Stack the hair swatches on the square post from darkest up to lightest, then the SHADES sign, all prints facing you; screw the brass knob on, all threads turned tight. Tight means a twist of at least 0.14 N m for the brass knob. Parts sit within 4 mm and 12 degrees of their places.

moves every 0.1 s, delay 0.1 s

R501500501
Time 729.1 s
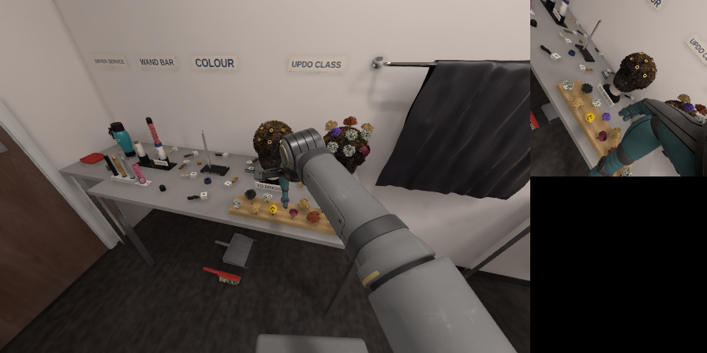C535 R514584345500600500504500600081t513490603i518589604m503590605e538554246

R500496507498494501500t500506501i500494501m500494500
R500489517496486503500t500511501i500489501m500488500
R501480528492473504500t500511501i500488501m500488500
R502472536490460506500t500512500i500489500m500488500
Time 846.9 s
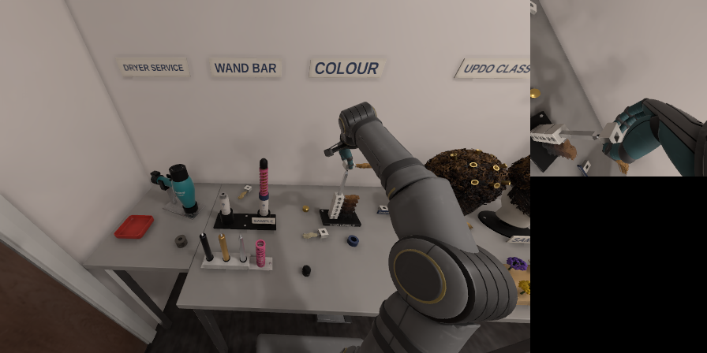C535 R569579375541591498504500600025t513521604i518558605m504559605e554559275

R500513500
R501516500
R500521500e501498495
R500533500
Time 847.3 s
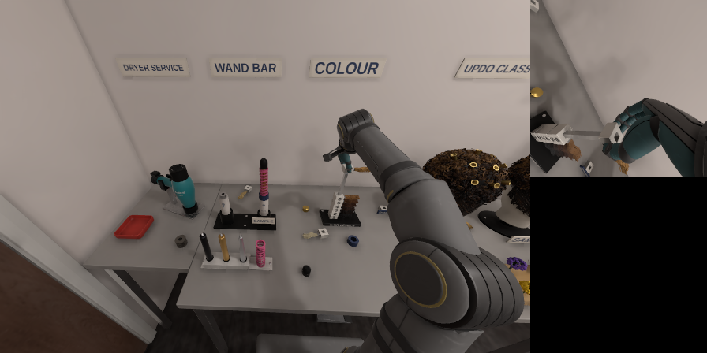C535 R569583375541591498503500600025t513521604i518558605m504559605e553558273

R500544501
R500553501
R500556500
R501550500
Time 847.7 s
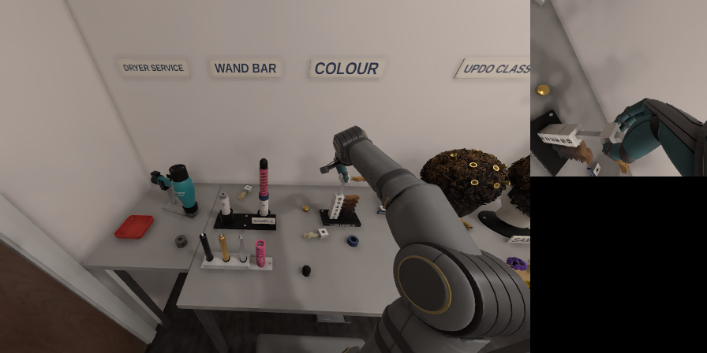C535 R569595375541591498504500600025t513521604i518558605m504559605e553558272

R501539500t500509498i499493498
R500525500t500503500i500498500m500499500
R500514500t500499500i500501500m500501500
Rt500499500i500502500m500502500
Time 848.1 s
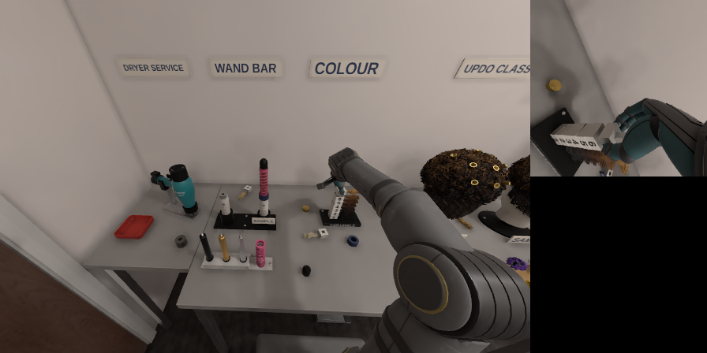C535 R569608375541591498504500600026t512520604i518558605m504559605e553558271

Rt500499500i500502500m500502500
Rt500498500i500503500m500503500
Rt500495500i500506500m500506500
Rt500495500m500505500
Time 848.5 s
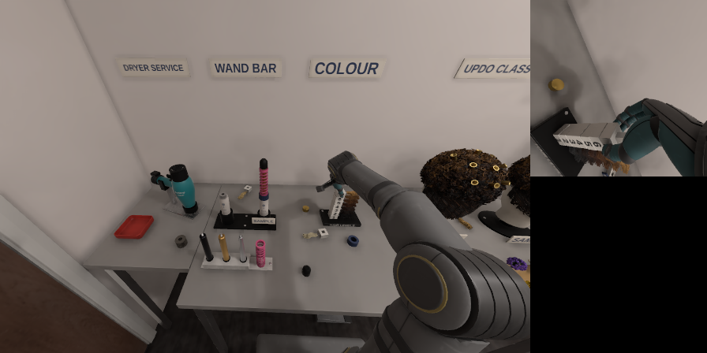C535 R569610375541591498504500600030t512518604i518561605m503561605e553558271

hold
Rt501499500i500499500m500499500
R494495500t501495500i500504500m500504500
R485487501t500493500i500506500m500506500
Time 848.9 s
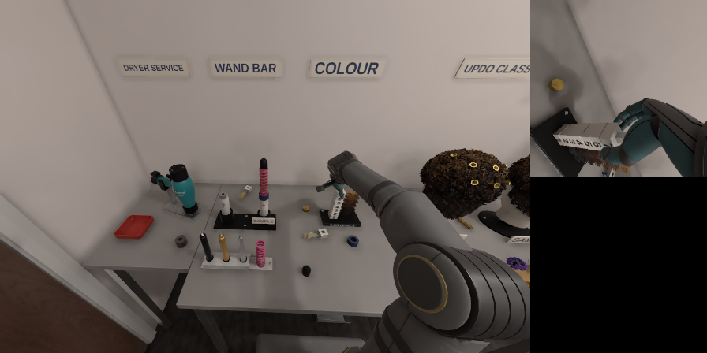C535 R569610375541591498504500600039t512514604i518565605m503565605e553558271

R480474502499501502500
R481463504499503506500t500496500
R498459504498505512500
R520462502497507517500e523509512
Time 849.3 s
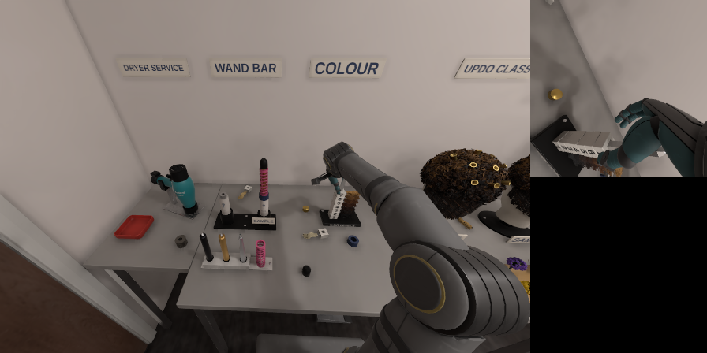C535 R564602376538592497505501600051t512507605i518571605m503571605e552558272

R541472495497507521500e530511508
R556483487497508523500
R565495475498508525500
R569506463499508526500
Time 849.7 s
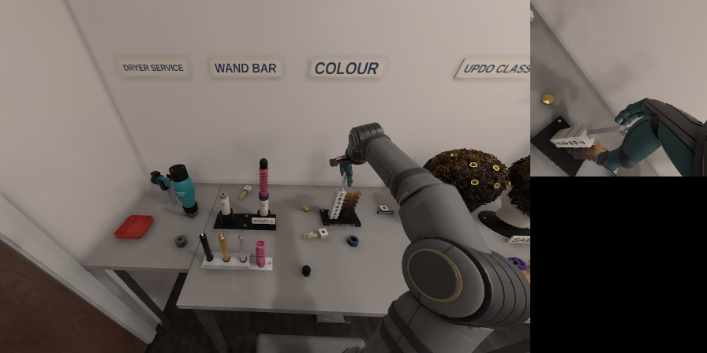C535 R574594374518598492512506599052t513507605i518572605m503572605e559560275

R570515452500508527500
R568522444502508526500e528504461
R563526439503508526500
R558530435504509525500
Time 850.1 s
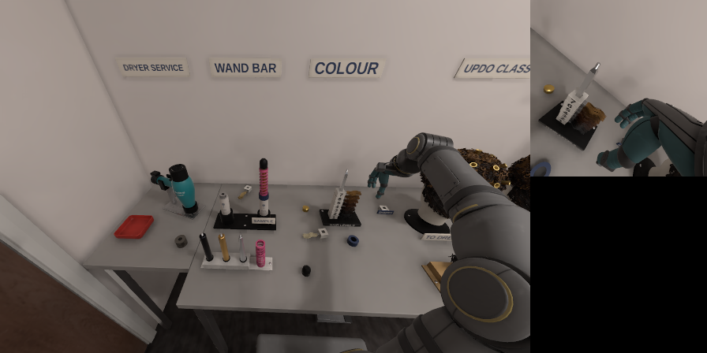C535 R593598360490599492518510598052t513507605i518572605m503572605e567562267

R553531434505511523500
R548532436505512521500
R541529444506512518500
R533525456505512515500
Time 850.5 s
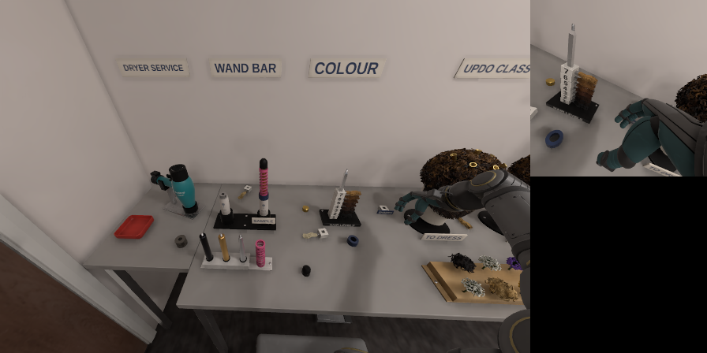C535 R608608341466594500526510596052t513507605i518572605m503572605e574564254

R523518470504509511500
R513511483
hold
hold
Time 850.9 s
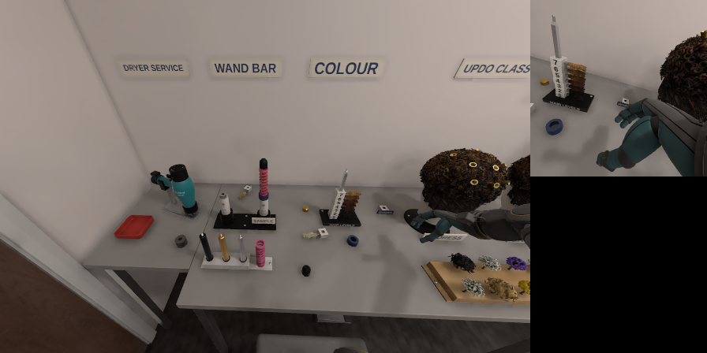C535 R615613332456589507533509594052t513507605i518572605m503572605e576566246

hold
hold
B500499500
B500493500
B500482500
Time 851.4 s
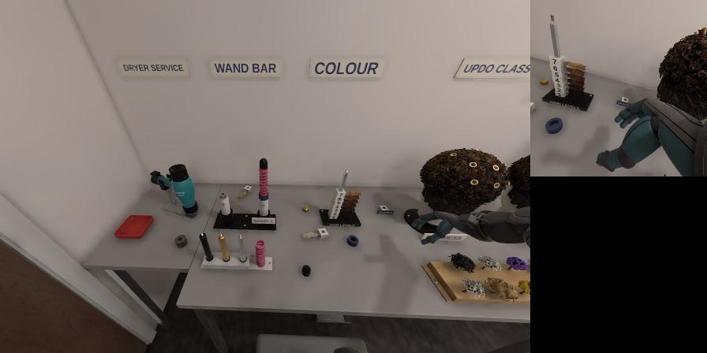C535 R615613331455589507534509594052t513507605i518572605m503572605e577566245

B500469500
B500457500
B500447500
B500440500
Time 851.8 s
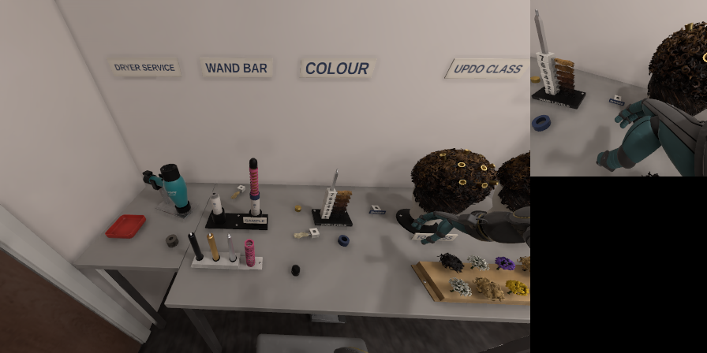C535 R620608334456589508535509593052t513507605i518572605m503572605e580561248

B500434500
B500431499
B500430499
B500433500
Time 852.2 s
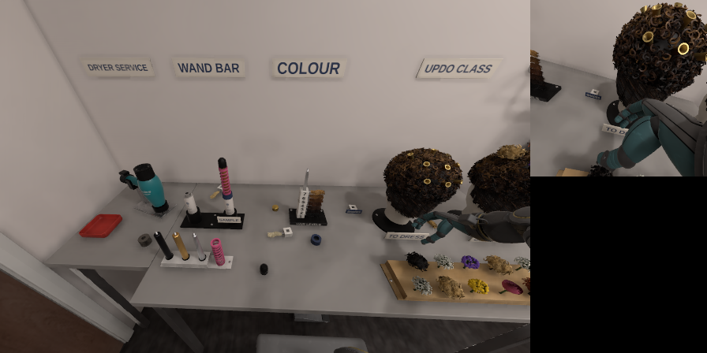C535 R618606332455589507534509594052t513507605i518572605m503572605e579559245

B500437500
B500444500
B500453500
B500463500
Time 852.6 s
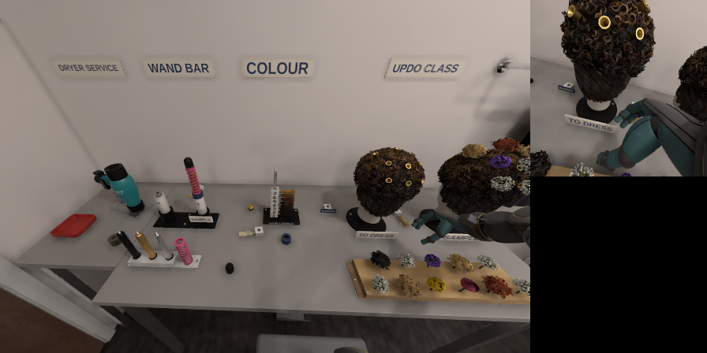C535 R616608335455589507534509594052t513507605i518572605m503572605e577562248

B500475500
B500488500
hold
hold
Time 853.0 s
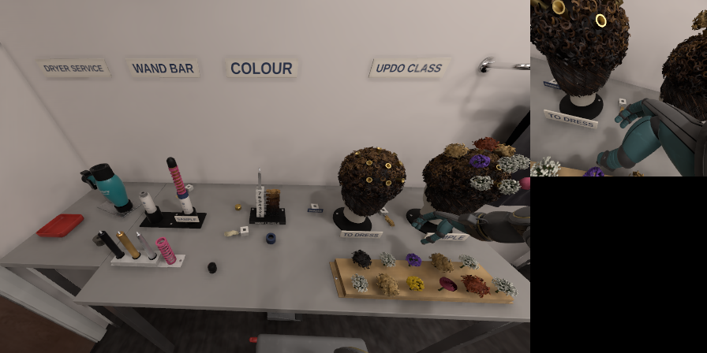C535 R617609336455589506532509594052t513507605i518572605m503572605e580563249

hold
hold
R509507505503508504500
R518515512506516508500
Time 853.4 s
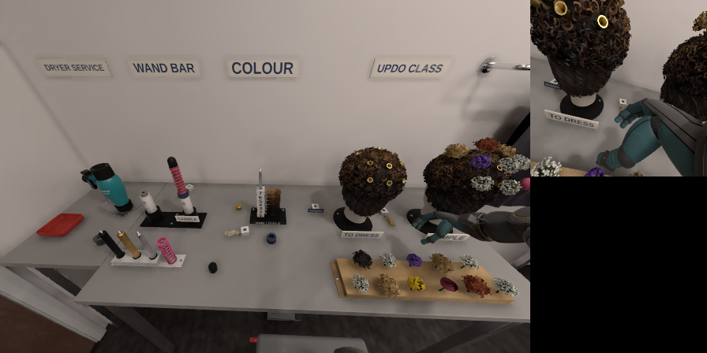C535 R619611332455589507533509594052t513507605i518572605m503572605e581564246

R525523528510525511500
R527527545512530511500
R525529560513532510500
R524529568512533508500
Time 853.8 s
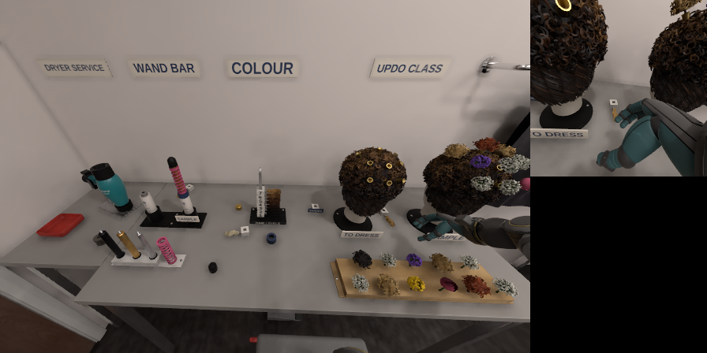C535 R625616339450584523550506586052t513507605i518572605m503572605e585567247

R524528571512531506500
R523527571511527504500
R519527566509521503500
R513528558506515502500
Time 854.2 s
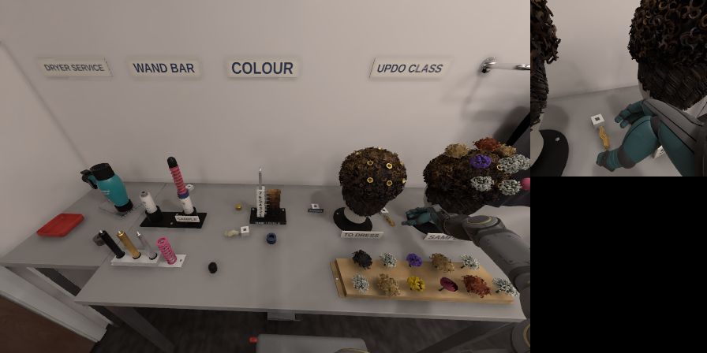C535 R632624360455576548574502567052t513507605i518572605m503572605e591571257

R504527545504510501500
R497524533
R494517521
R495510512
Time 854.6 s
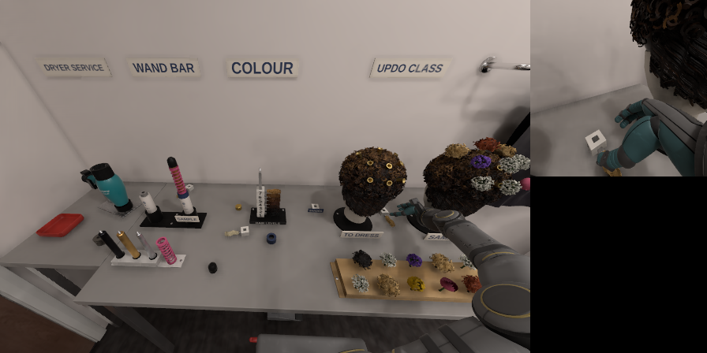C535 R633631379459572557582501557052t513507605i518572605m503572605e592575272

hold
hold
hold
hold
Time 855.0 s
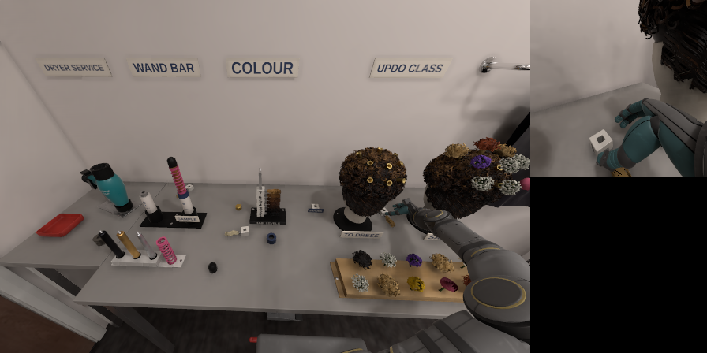C535 R634635378461572558583500556052t513507605i518572605m503572605e594578271

R496504504
R493509508
R491513511
R491514512t500503500i500497500m500497500
R493511510t500509500i500492500m500492500
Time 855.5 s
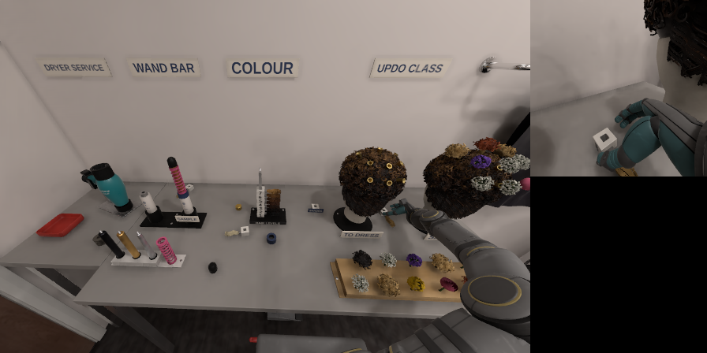C535 R632637380461572558583500556052t513507605i518572605m503572605e594579272

R495508508t500512500i500488500m500488500
Rt500512500i500488500m500488500
Rt500511500i500489500m500489500
R499501501t500505500i500494500m500495500
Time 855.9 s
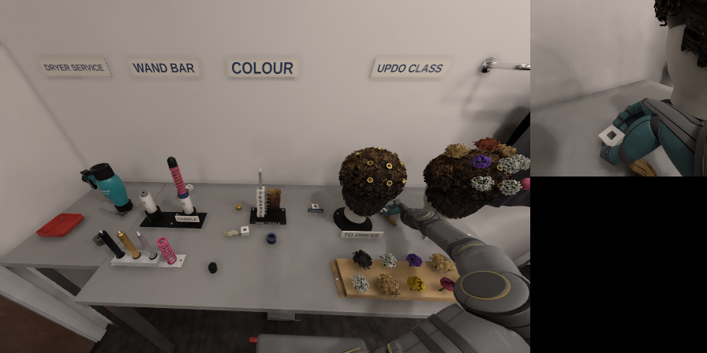C535 R631640382461572558583500556032t513517605i518561606m503561605e594580274

Rt500500499i500498500m500500499
Rt500506498i500496499m500499499
Rt501512497i499493498m500497499
Rt501515497i499491497m500496499
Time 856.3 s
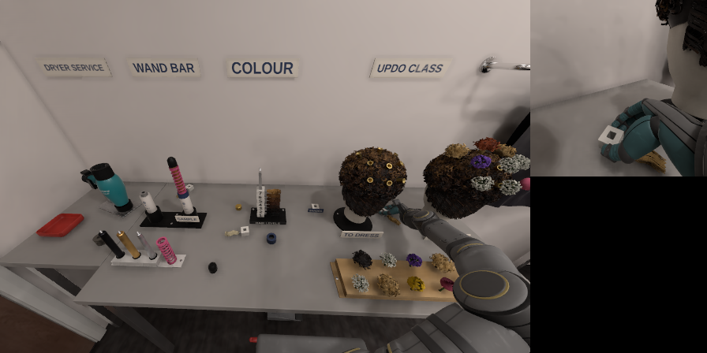C535 R630640383461572558583500556027t513518605i518558606m503558605e594580274

hold
R501499499t501514497i500490498m500495499
R505492493i500490498
R509482486
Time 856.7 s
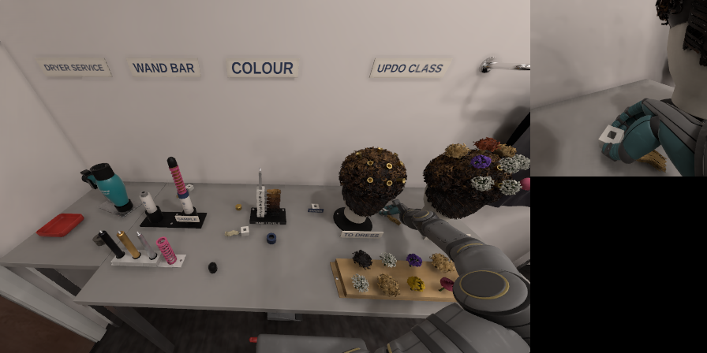C535 R630640383461572558583500556025t513520604i518558605m503558605e594580274

R510470474500499500500
R507460464500497500500
R495454454500493501500
R483450449500488501500
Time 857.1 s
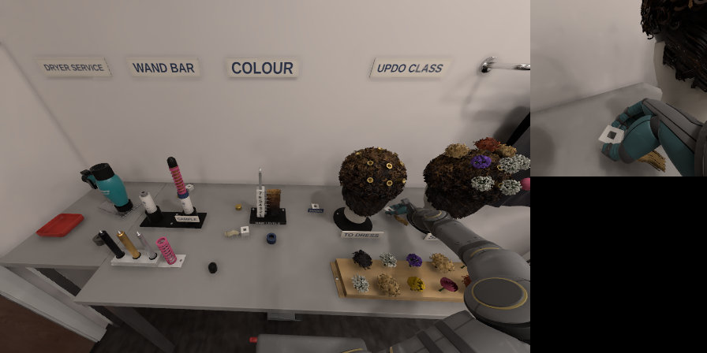C535 R631632380460572557582500557025t513520604i518557606m503557606e592575272

R473447446500483501500e484479447
R468444446500479502500
R469440447499476502500
R470436450499474502500
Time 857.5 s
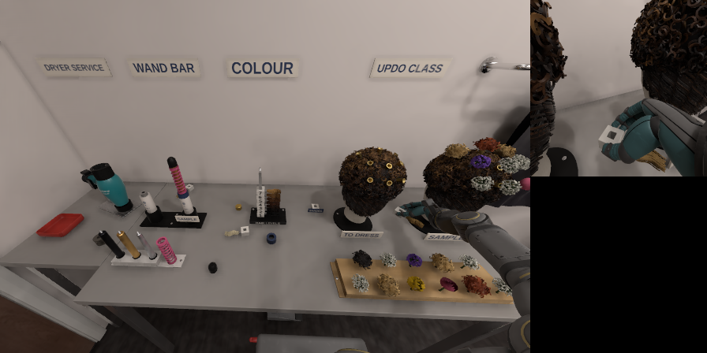C535 R627618361452571552574501567025t513520604i518557606m503557606e589569254

R473432453498472502500
R473429456498471502500
R471427460498471502500
R467427466498472502500
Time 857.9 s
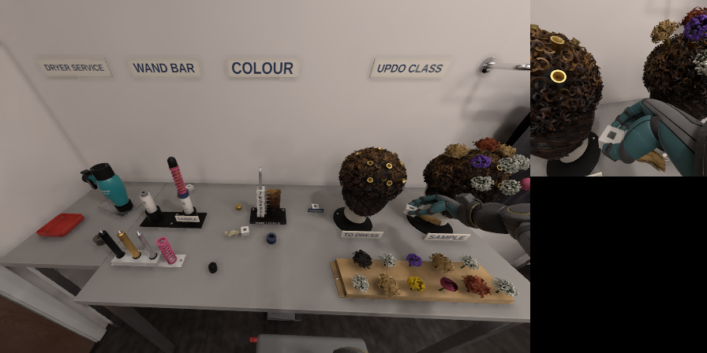C535 R618599346440571536554503584025t513520604i518557606m503557606e584566246

R460427475498473502500
R453429484498473502500
R444434496498474501500
R438441507498476500500
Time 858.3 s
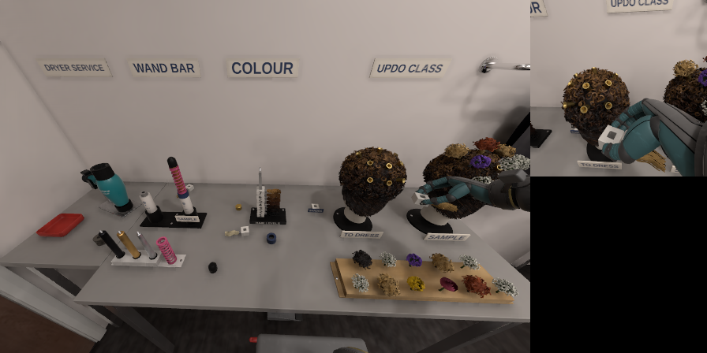C535 R607577336431571517529505596025t513520604i518557606m503557606e583565248

R432450519498478500500
R428460529499480500500
R425471536499483500500e493498537
R424480541500485500500
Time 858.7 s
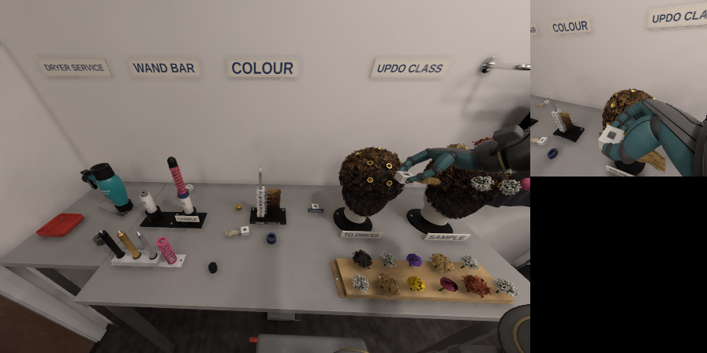C535 R588561339430571499505507600025t513520604i518557606m503557606e581563257

R423489543500488500500
R423495545501490500500
R422500544501492500500
R422504543502494500500
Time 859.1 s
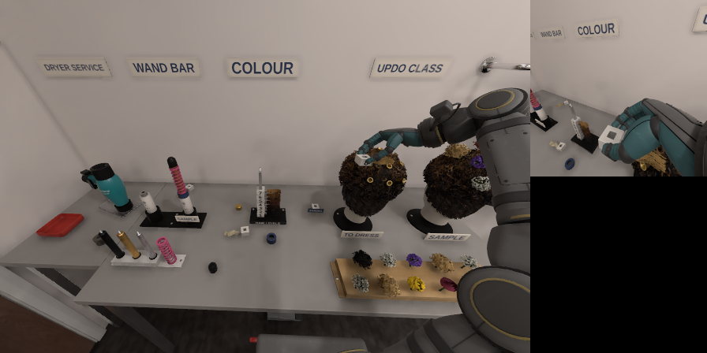C535 R566556351431571488491508599025t513520604i518557606m503557606e578563268

R422508541502496500500
R422510540
R421512537503499500500
R420514535503501500500
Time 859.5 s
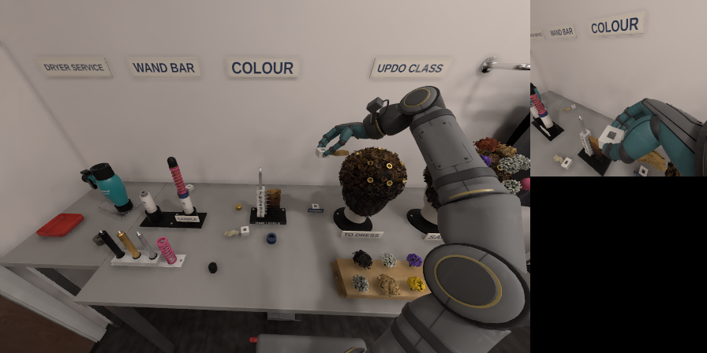C535 R542558363432572485485506599025t513520604i518557606m503557606e572562276

R420518531504503500500
R421521528504505500500e479497512
R426526522504507501500
R433530517504508501500
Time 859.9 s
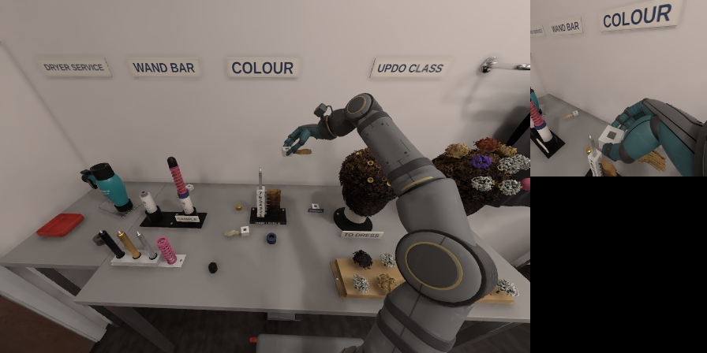C535 R518562373432572488486504599025t513520604i518557606m503557606e565561282

R452533510
R471532506502505500500
R488524503
R496515502
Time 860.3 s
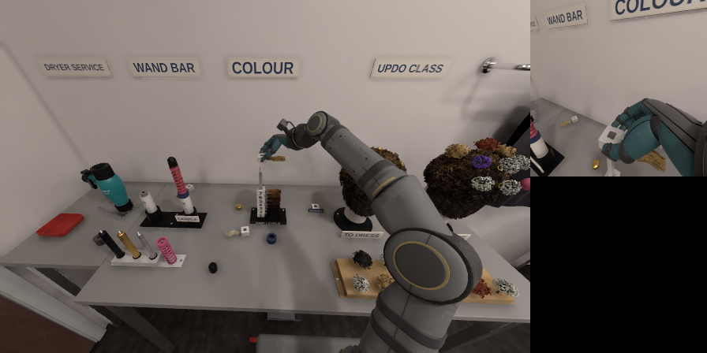C535 R501572377431572494492501600025t513520604i518557606m503557606e561560282

hold
hold
hold
hold
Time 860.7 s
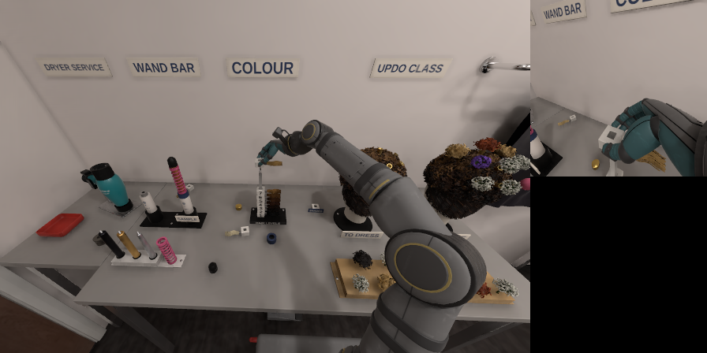C535 R499575378431572496494500600025t513520604i518557606m503557606e561559281

R501500500
hold
R501501500
R501503500
R501505499
R501508499
R500510500
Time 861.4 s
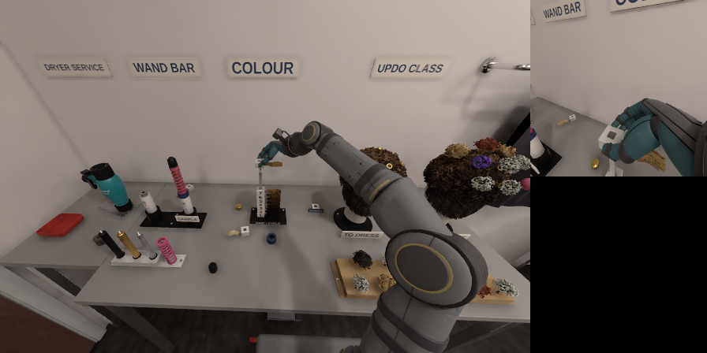C535 R499576377431572496494500600025t513520604i518557606m503557606e561559281

R500511500
R500513500
R501515500
R501521500
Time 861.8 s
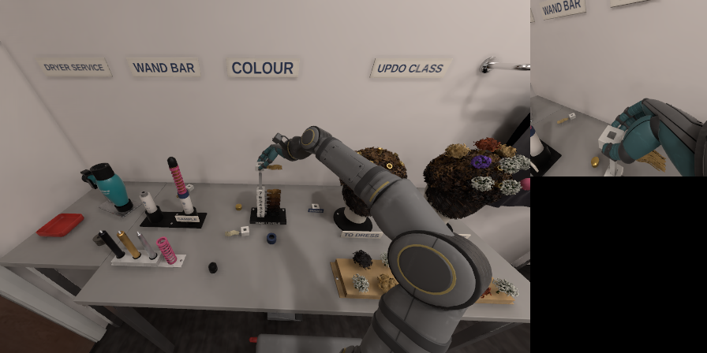C535 R499579377431572496494500600025t513520604i518557606m503557606e562559280

R501530501
R501539500
R500546500
R500544500
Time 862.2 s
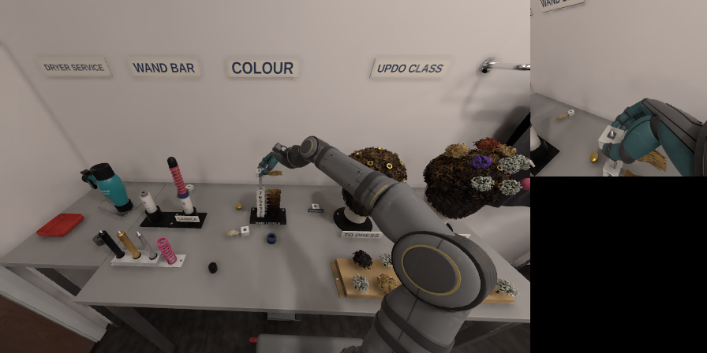C535 R500587377431572496494500600025t513520604i518557606m503557606e563560280

R500537500i499490497m501494498
R500527500t501507499i500495499m500497499
Rt501500500i501500500m499500500
R500508500t500499500i500501500m500501500
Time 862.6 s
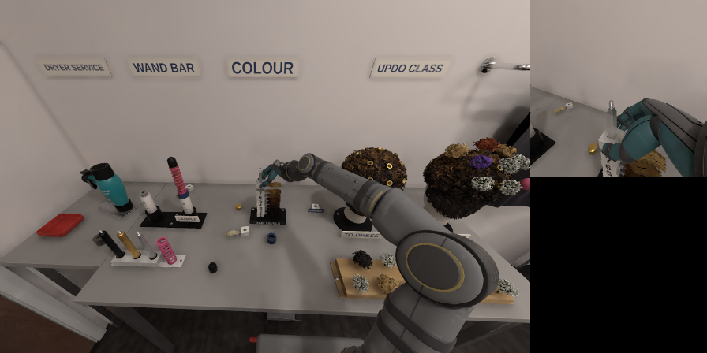C535 R499599377431572496494500600025t512519604i518557606m504557605e566561281

Rt500499500i500502500m500502500
Rt500498500i500502500m500503500
Rt500497500i500503500m500503500
Rt500493500i500508500m500507500
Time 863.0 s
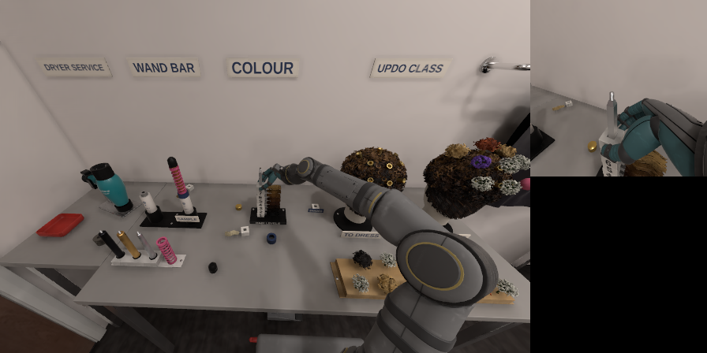C535 R499601377431572496494500600030t513517605i518560606m503559606e566562281

Rt500496500i500506500
hold
hold
R509493501t500499500i500501500m500501500
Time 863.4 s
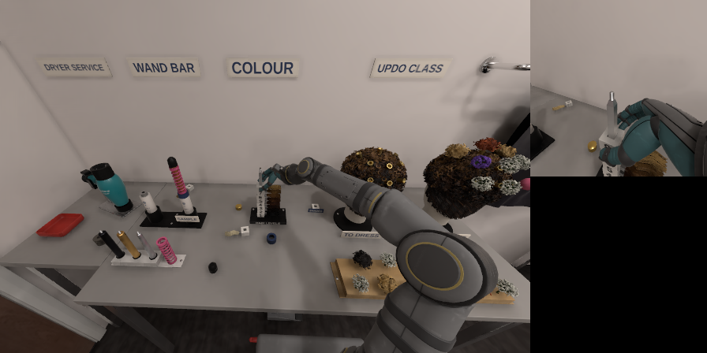C535 R499601377431572496494500600041t513513605i518566606m503566606e566562281

R518484502t500494500i500505500m500506500
R530473506500502499500
R535466513499504497500e501499498
R531462530498513491500t500498500e483498510
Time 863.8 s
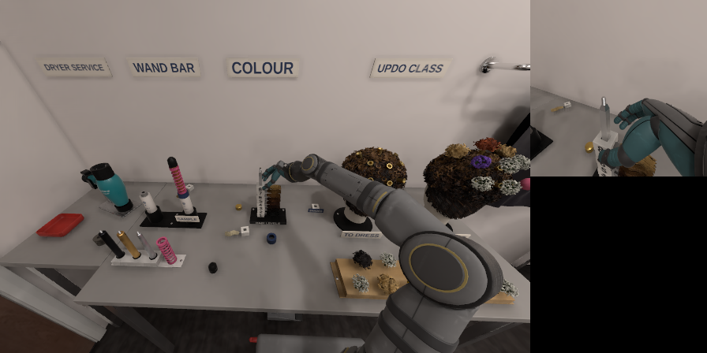C535 R503598378431572496494500600048t512509605i518570606m503570606e567561280

R521463547497522486500e465502526
R507469557496531482500e449508540
R496476559495535482500
R490486550496534484500
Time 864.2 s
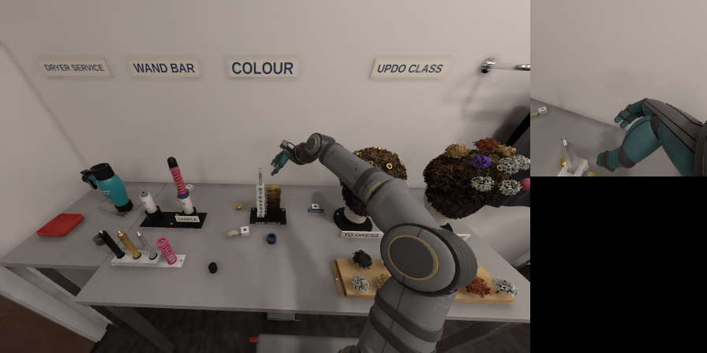C535 R511588389440580504511503599052t512507605i518571606m503572606e560562286

R489494538497529487500
R491499524499520491500
R494500512500512495500
hold
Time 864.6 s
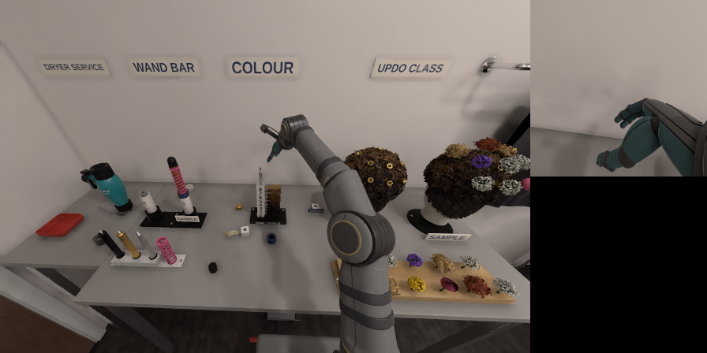C535 R509585403455588516541504591052t512507605i518571606m503572606e545569299

hold
R500500501
hold
hold
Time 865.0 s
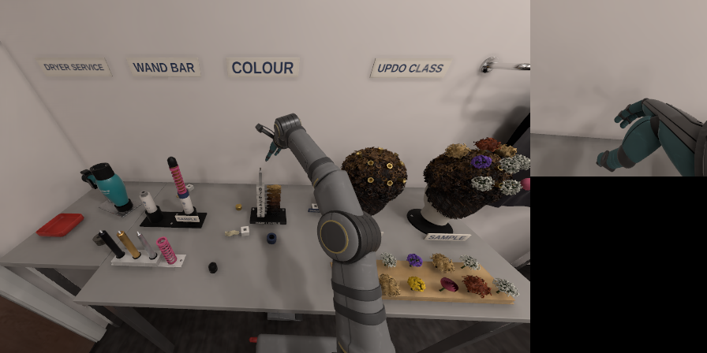C535 R508585404458589519546503589052t512507605i518571606m503572606e542570300

hold
B500505500
B500514500
B500525500
B500535500
